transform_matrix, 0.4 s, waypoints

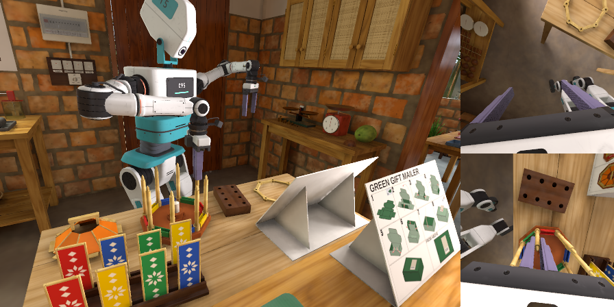R 400 -242 151, 0 0 -100, 79 -61 0, 13. L 350 375 300, 0 0 -100, 0 -100 0, 128. Base. Camera 837 -899 538, -40 85 -35, 90 44 6
right matrix: 0.610 0.792 -0.003 0.400 0.792 -0.610 -0.005 -0.242 -0.006 0.000 -1.000 0.151; gripper: 0.013
left matrix: 1.000 0.000 0.000 0.350 0.000 -1.000 0.000 0.375 0.000 0.000 -1.000 0.300; gripper: 0.128
base: 0.000 0.000 0.000

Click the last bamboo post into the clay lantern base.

right matrix: 0.610 0.792 -0.003 0.400 0.792 -0.610 -0.004 -0.242 -0.005 0.000 -1.000 0.139; gripper: 0.000
